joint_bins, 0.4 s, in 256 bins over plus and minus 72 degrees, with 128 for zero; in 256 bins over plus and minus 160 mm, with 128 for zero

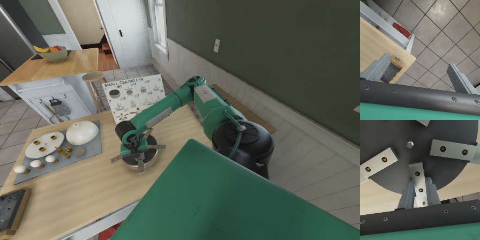R joints 74 50 -95 124 -108 82 114, 441 -193 102, 0 -1 -100, -60 -80 0, 21. L joints -16 114 21 110 113 -85 26, 479 465 367, 0 0 -100, 0 100 0, 110. Torso joints 744. Base. Head -55 45. Camera 101 -65 678, 41 -58 -71, -82 -58 0

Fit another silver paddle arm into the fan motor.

128 128 128 128 128 128 129 88 128 128 128 128 128 128 128 255 128 128 128 128 128 128
